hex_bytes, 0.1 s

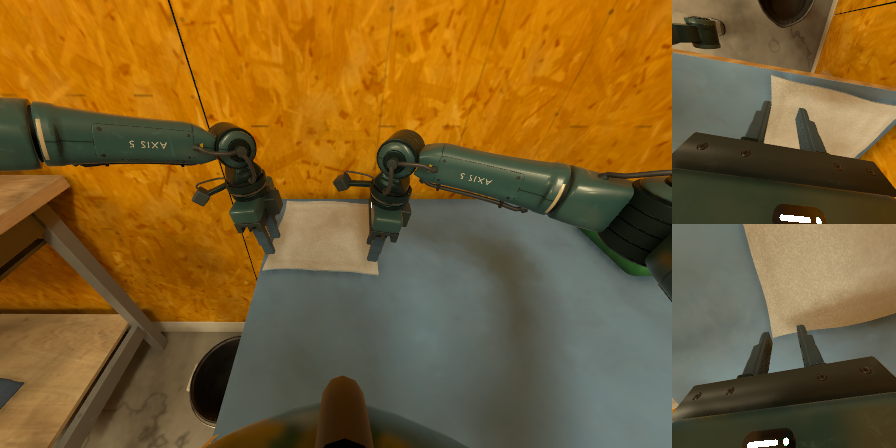R 76 386 378, -12 99 1, 7 0 100, 36. L -134 379 391, 14 99 0, 7 -1 100, 36. Base. Camera 1246, 0 65 76, 100 0 0

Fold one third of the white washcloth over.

7FA800840800800800ACF81080D85A800800800ACD800800800
